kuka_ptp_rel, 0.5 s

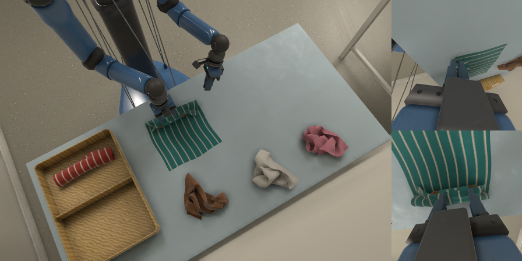R joints -30 2 102 -5 -96 29, 436 -35 84, 17 0 -99, 0 -100 0, 54. L joints 14 -14 114 27 -91 62, 394 191 83, 24 -41 -88, 91 -21 35, 8. Torso joints 759. Base. Camera 932 -107 1318, -29 12 -95, 49 87 -4

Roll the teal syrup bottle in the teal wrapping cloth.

R: PTP_REL {A1 -3.13, A2 -5.76, A3 5.84, A4 0.21, A5 -1.49, A6 3.09}
R: GRIP(49.6)
L: PTP_REL {A1 -2.84, A2 -8.42, A3 -3.58, A4 14.38, A5 15.02, A6 5.19}
L: GRIP(0.1)
